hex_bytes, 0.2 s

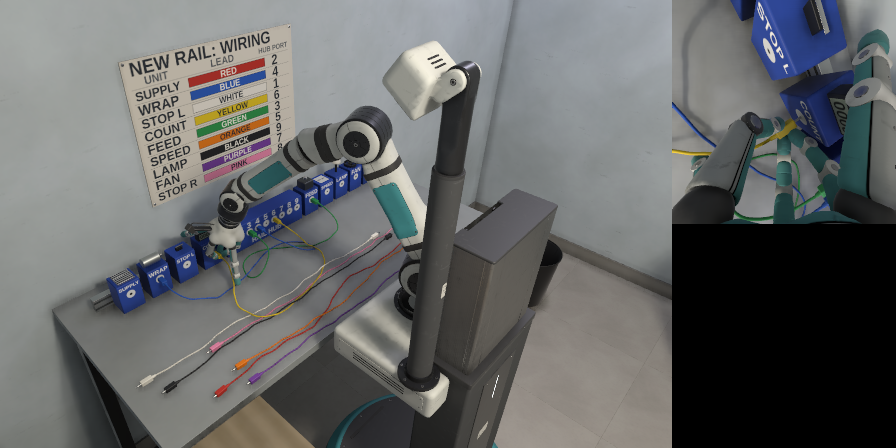R -335 906 1153, -34 91 22, 55 1 83, 10, tips 0 -12 146, 107 -35 135, 7 12 146, -7 10 146, -107 -34 135. Base. Camera 969, 0 57 82, 100 -1 0

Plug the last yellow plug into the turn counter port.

821812811800800800ED38008867877C28188307B579979684C79979983480C82C800800800
